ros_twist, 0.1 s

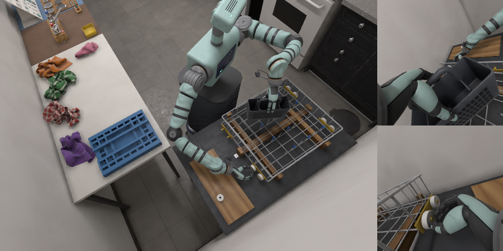R 529 -394 909, 39 85 -36, 88 -46 -13, 14, tips 12 26 104, 20 53 105, 6 53 105. L 429 -123 1155, 0 0 -100, -62 78 0, 72, tips 13 3 105, 20 -84 106, 6 -81 105. Base. Camera 529 -771 2101, -34 30 -89, 79 61 -10

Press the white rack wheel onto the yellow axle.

right_twist: {linear: {x: 0.009, y: 0.032, z: -0.006}, angular: {x: 0.00, y: 0.00, z: 0.00}}
right_gripper: {position: 0.015}
right_thumb: {thumb_x: 0.000, thumb_y: 0.000, thumb_z: 0.000}
right_index: {index_x: 0.000, index_y: 0.000, index_z: 0.000}
right_middle: {middle_x: 0.000, middle_y: 0.000, middle_z: 0.000}
left_twist: {linear: {x: -0.001, y: -0.003, z: 0.000}, angular: {x: 0.00, y: 0.00, z: 0.00}}
left_gripper: {position: 0.057}
left_thumb: {thumb_x: 0.000, thumb_y: 0.000, thumb_z: 0.000}
left_index: {index_x: 0.000, index_y: 0.000, index_z: 0.000}
left_middle: {middle_x: 0.000, middle_y: 0.000, middle_z: 0.000}
cmd_vel: {linear: {x: 0.000, y: 0.000}, angular: {z: 0.00}}
